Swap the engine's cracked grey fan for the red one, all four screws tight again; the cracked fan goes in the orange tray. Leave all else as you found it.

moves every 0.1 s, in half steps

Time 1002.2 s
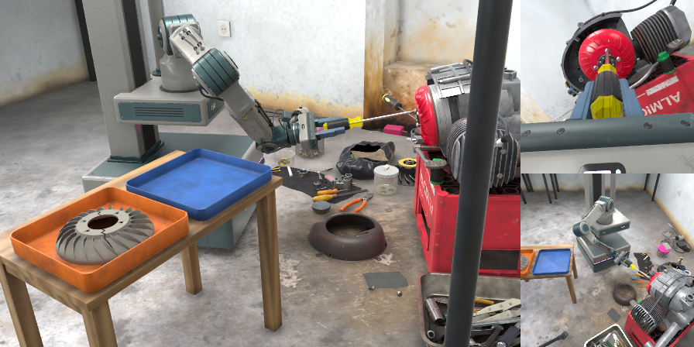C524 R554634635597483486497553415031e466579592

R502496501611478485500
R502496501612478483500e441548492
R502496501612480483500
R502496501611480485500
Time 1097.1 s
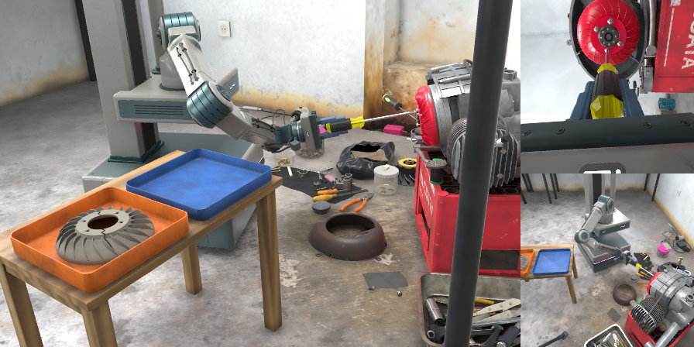C524 R558639650597482486517598496031e461600596

R501496498612480483500e496502499
R501496496603480484500e503496500
R501498498569488490500e510494500
R498498499
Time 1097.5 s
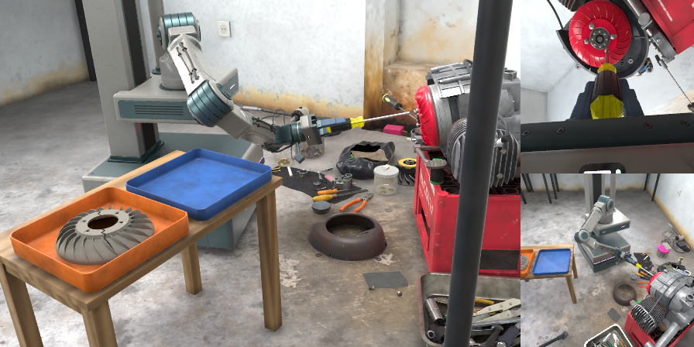C524 R557638649597482486523575562031e461599595

R494500501506500499500
R487502500493502499500
R489504501452510506500
R496502499407518512500
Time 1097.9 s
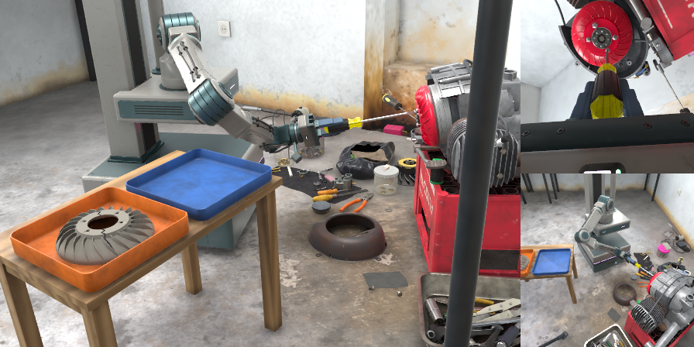C524 R556639649597482486523587544031e462598595

R501502498381522516500
R502502497377524518500
R502504497377524518500e555464515
R502504497375524517500
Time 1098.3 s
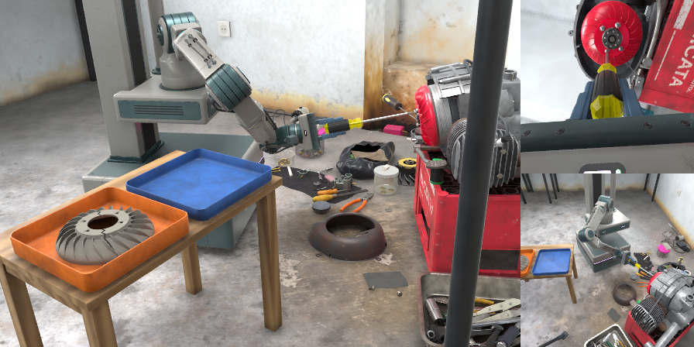C524 R556639649597482486513595470031e474589597

R501502498375524517500
R501502498375524517500
R501502498377526518500
R502502497375526517500e544476524
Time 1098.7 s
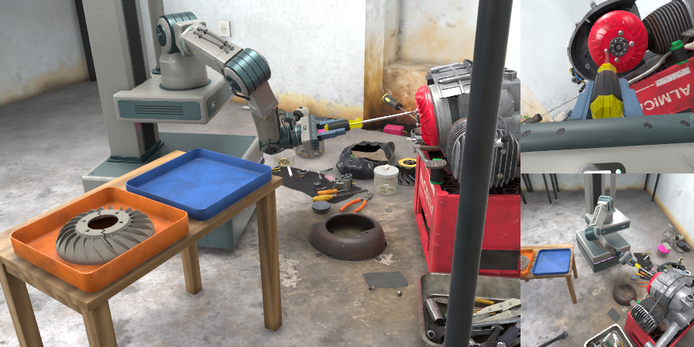C524 R556640648597482486491528404031e486581603

R501500498375524517500e526484515
R501500498377524518500e509492505
R502500501377524518500e508494503
R500500500382524518500e500502500
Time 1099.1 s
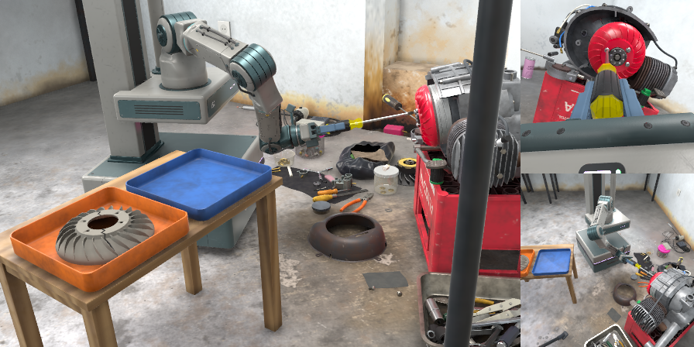C524 R556640648597482486478445419031e490579605

R502498501415516512500e489508494
R503498500452508506500
R504498498482502501500
R501498496
